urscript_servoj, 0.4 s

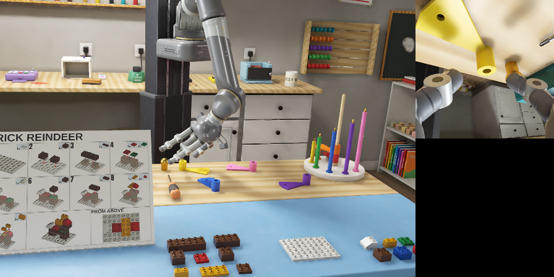R joints 36 68 14 98 150 -61 -62, 376 -256 790, -53 -15 -83, 6 -99 13, 51, tips 0 -38 176, 30 122 159, 0 36 178, -30 121 160. Torso joints 890. Base. Camera 1512 -1260 1311, -69 66 -29, 68 73 5
servoj([0.6358, 1.1931, 0.2357, 1.7092, 2.6213, -1.0708, -1.0853])
rq_move(169)
set_thumb([0.000, -0.038, 0.176])
set_index([0.030, 0.122, 0.159])
set_middle([0.000, 0.036, 0.178])
set_ring([-0.030, 0.121, 0.160])
set_torso([0.890])
set_base([0.000, 0.000, 0.0000])

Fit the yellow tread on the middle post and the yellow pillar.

servoj([0.7380, 1.2438, 0.3069, 1.6473, 2.6352, -1.1565, -0.9811])
set_index([0.030, 0.125, 0.156])
set_ring([-0.030, 0.126, 0.156])
set_base([0.000, 0.000, -0.0002])
